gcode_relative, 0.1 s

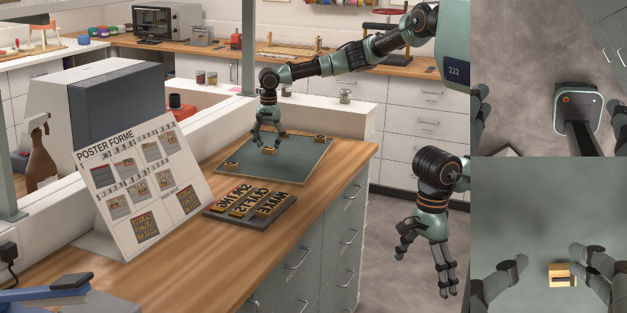R 373 -658 66, -1 1 -100, 63 -78 -1, 45, tips 0 -31 145, 12 30 146, -12 30 147. L 497 280 107, 0 0 -100, 0 -100 0, 126, tips 0 75 145, 12 -74 147, -12 -74 147. Base. Camera 1280 1063 760, -38 -85 -36, -91 41 0

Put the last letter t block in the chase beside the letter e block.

T1 G91 G1 X-7.2 Y-11.5 Z0.2 A0.0 B0.0 C0.0 S44.4
